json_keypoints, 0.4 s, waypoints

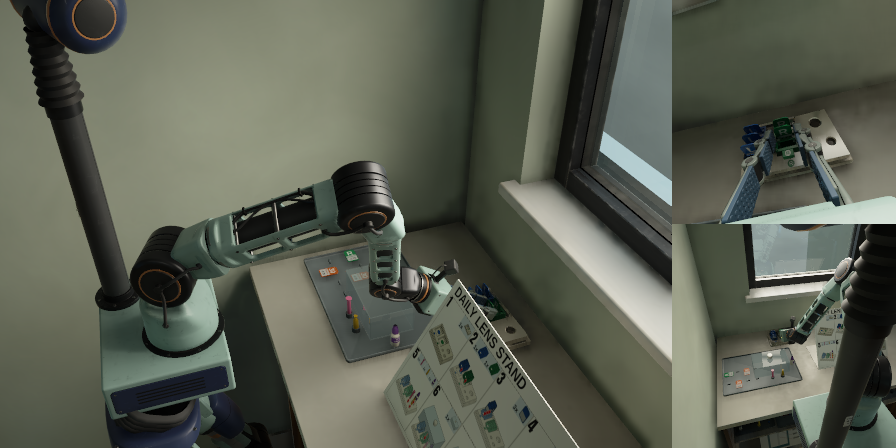R 670 42 60, 84 3 -55, 4 -100 0, 34. Base. Camera 63 -978 1110, 22 79 -58, 96 -29 -4
{"arm": {"points": [569.9, 38.5, 125.3, 669.3, 68.9, 59.6, 671.3, 15.2, 59.7]}, "base": [0.0, 0.0, 0.000]}

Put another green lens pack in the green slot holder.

{"arm": {"points": [569.6, 39.0, 149.8, 668.8, 69.6, 83.9, 670.8, 15.6, 84.0]}, "base": [-0.1, 0.0, 0.000]}
